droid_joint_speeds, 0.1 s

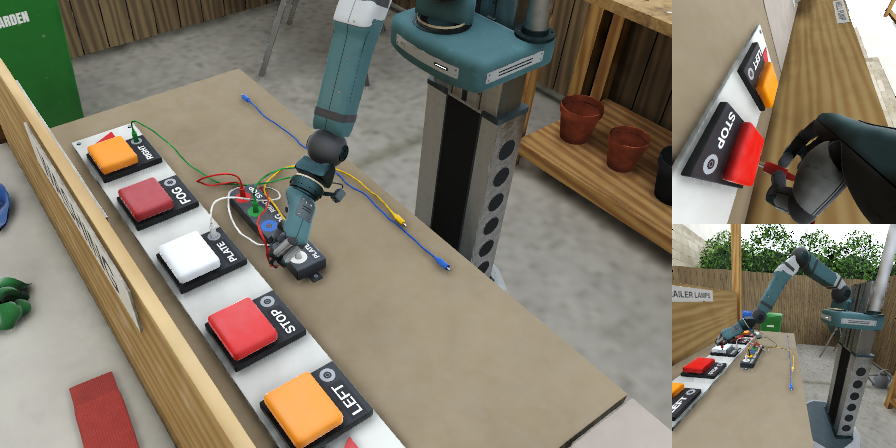R joints -23 59 93 -31 -52, 706 257 141, 65 -24 -72, 46 88 12, 2, tips 18 33 109, 19 54 109, 7 44 63. Torso joints 779. Base. Camera 1110 1033 1005, -43 -60 -67, -81 59 0

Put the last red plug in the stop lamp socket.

[-0.02, 0.40, -0.28, -0.25, -0.70, 1.00, 0.000, 0.000, 0.000, 0.000, 0.000, 0.000, 0.000, 0.000, 0.000, 0.000, 0.000, 0.000, 0.00]
